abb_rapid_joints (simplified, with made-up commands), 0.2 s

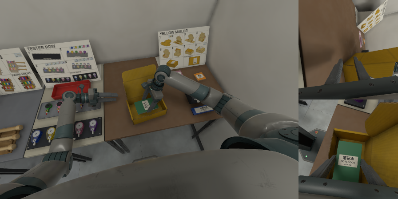R joints 36 30 -53 109 61 -89 -40, 501 -77 88, -6 34 -94, 99 14 -1, 89. L joints 19 17 -7 78 82 -82 9, 606 121 75, 13 -90 -43, 6 -42 90, 40. Torso joints 903. Base. Head -12 58. Camera 123 -14 764, 52 -11 -85, -21 -98 0
T_ROB_R: MoveAbsJ [35.7,29.8,-52.5,108.5,60.5,-89.4,-39.6], v10, fine, tool0;
T_ROB_R: g_MoveTo 89.3;
T_ROB_L: MoveAbsJ [18.7,16.6,-6.6,77.7,81.6,-82.4,8.8], v10, fine, tool0;
T_ROB_L: g_MoveTo 39.8;
Set_torso [903.1];
Set_base [0.0,0.0,0.0];
Set_head [-12.0,58.0];

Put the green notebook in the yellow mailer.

T_ROB_R: MoveAbsJ [33.2,29.1,-54.1,103.8,57.5,-84.8,-43.2], v200, fine, tool0;
T_ROB_R: g_MoveTo 84.4;
T_ROB_L: MoveAbsJ [18.6,16.6,-6.6,77.8,81.6,-82.4,8.8], v10, fine, tool0;
